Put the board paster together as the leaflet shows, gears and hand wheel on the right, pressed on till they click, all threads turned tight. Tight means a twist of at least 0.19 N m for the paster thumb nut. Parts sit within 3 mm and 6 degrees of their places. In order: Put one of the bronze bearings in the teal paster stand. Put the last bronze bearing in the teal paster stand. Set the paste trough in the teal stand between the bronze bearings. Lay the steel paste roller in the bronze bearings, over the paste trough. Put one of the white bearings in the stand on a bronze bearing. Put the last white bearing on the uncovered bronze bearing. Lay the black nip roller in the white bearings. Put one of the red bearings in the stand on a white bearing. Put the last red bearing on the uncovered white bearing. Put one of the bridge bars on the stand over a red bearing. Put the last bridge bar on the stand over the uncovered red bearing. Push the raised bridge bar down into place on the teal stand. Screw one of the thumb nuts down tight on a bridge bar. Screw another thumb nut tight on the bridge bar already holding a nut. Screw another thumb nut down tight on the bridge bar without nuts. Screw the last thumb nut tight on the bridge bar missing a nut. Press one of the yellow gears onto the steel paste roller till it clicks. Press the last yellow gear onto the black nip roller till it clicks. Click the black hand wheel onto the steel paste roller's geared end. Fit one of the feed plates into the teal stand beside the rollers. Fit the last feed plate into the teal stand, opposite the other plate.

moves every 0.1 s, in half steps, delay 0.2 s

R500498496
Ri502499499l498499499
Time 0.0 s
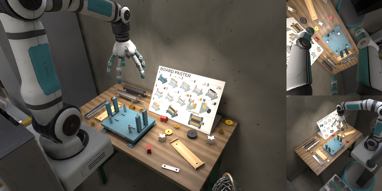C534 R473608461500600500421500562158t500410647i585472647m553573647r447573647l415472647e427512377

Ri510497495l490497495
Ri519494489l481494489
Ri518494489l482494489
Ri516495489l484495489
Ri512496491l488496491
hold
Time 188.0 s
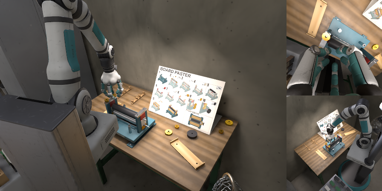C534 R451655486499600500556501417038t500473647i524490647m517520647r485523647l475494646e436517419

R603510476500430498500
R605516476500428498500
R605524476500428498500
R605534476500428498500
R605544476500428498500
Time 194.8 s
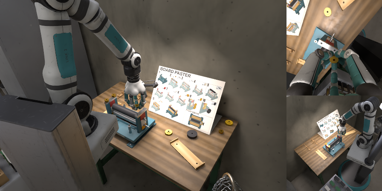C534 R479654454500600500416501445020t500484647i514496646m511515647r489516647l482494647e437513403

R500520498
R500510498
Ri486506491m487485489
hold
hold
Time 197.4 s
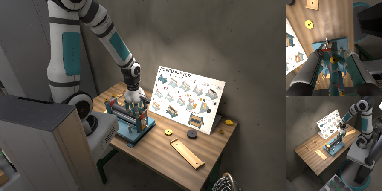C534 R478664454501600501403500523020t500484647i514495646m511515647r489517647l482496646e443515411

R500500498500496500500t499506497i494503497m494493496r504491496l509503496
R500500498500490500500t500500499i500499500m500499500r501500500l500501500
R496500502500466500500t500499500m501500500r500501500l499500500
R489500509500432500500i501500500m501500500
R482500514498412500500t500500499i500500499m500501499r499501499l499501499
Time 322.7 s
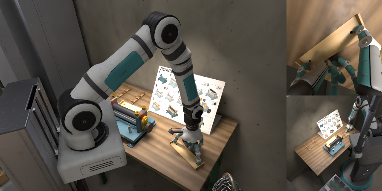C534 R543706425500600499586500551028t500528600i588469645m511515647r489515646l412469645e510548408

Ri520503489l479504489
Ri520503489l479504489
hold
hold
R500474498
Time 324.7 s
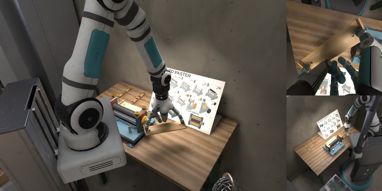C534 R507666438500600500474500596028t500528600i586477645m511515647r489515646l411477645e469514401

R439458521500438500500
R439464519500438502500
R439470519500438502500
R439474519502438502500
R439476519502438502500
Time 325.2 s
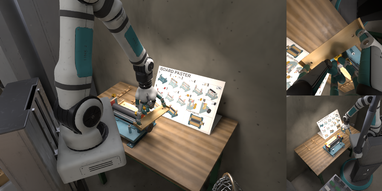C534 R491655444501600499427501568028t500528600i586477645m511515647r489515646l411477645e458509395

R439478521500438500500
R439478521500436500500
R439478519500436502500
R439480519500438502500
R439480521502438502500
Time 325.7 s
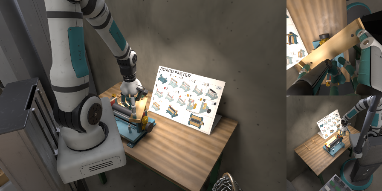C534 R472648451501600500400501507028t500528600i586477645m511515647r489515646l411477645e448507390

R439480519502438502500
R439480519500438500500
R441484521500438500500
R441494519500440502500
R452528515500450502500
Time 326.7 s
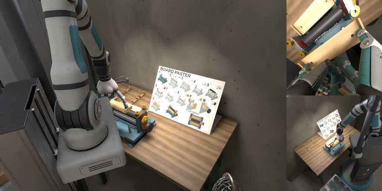C534 R445655460500600500438500422028t500528600i586477645m511515647r489515646l411477645e443509400

R500564496500500500500
R500540496
R500522496
R500510498
R500502498
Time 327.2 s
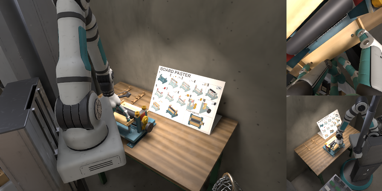C534 R445675460500600499438499421028t500528600i586477645m511515647r489515646l411477645e444519421

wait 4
R502498498
hold
hold
hold
R504502500
R508506503
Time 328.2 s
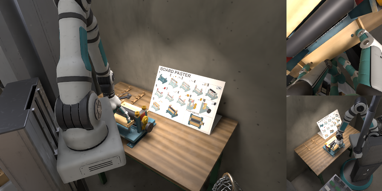C534 R445676460500600500438499422028t500528600i586477645m511515647r489515646l411477645e444519421

R508508503
R506510501
R502512498
R500512498
hold
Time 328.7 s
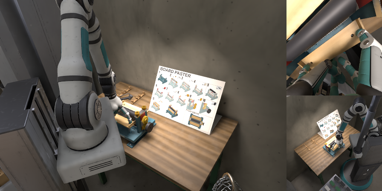C534 R447679461500600500438499422028t500528600i586477645m511515647r489515646l411477645e445521423

hold
hold
R500504498
R500508498
R500506498
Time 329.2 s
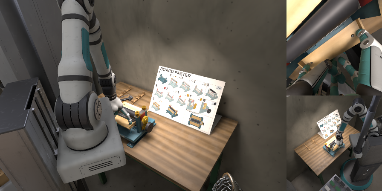C534 R447680461500600500438499422028t500528600i586477645m511515647r489515646l411477645e445522425

hold
hold
Ri492492502l512492502
Ri489490503l514491503
Ri485491503l516491503
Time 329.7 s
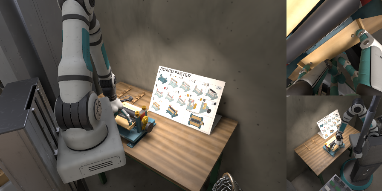C534 R447681461500600500438500422028t500528600i586478645m511515647r489515646l411477645e445523426

Ri496499501l505499501
Ri504505499l497505500
Ri510510498l493508499
Ri509508498l492507499
Ri504503499l492506498
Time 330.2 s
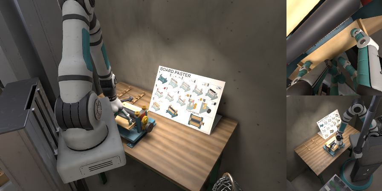C534 R447681461500600500438500422028t500528600i579472647m511515647r489515646l422471647e445523426

Ri499498500
Ri497496501l501499500
Rl504496501
hold
R500494498t500490516i468510504m508511500r492511500l534508505
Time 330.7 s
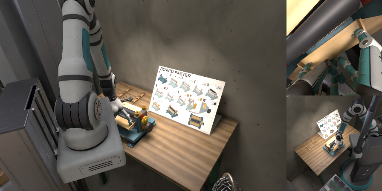C534 R447681461500600500438499422028t500528600i583474647m511515647r489515646l415476646e445523426

R500472498t500461539i451515500m510514500r490514500l550515500
R500448496t500442541i455514497m511515500r489515500l548515497
R499428494t500446527i477507495m509512500r491512500l524508495
R497412492t500464510i501500498m507510500r492510500l499500498
R495404477t500477503i510497501m507510500r493510500l489496501
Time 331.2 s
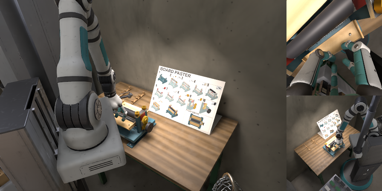C534 R447671461500600500438500422051t500474644i537488646m522530647r478530646l465489646e445517416

R494406465t500483501i513496501m507510500r493510500l486495501
R494426467t500486499i512496500m507510500r493510500l487496500
R495452477t500487499i512496500m507510500r493510500l488496500
R499476488t500488500i512496500m507509500r493509500l488496500
Rt500489500i512496500m507509500r493509500l489496500
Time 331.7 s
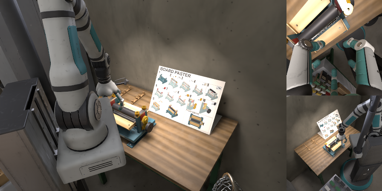C534 R445651454500600500438500421092t500446646i551483647m532543647r468543647l449484646e443508394

Rt500489500i511497500m507509500r493509500l489496500
R500500498t500489500i511497500m507510500r493510500l489496500
Rt500489500i511497500m507510500r493510500l489497500
Rt500490500i510497500m506509500r494509500l490497500
hold
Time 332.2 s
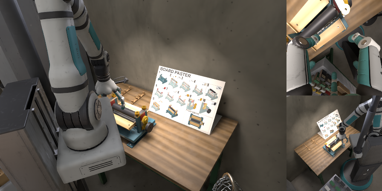C534 R445649454500600500438500422128t500428647i568478647m542558647r458558647l432478647e443507390

hold
hold
hold
hold
hold
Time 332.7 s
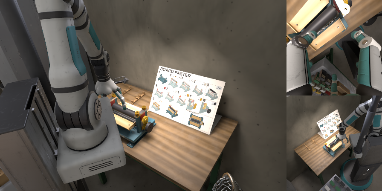C534 R445649453500600500438500422144t500420647i576476647m547565647r453565647l424475647e443507390

hold
hold
hold
hold
hold
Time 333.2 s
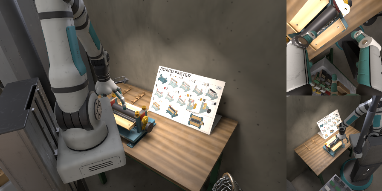C534 R445649453500600500438500422144t500420647i576476647m547565647r453565647l424475647e443507390

done
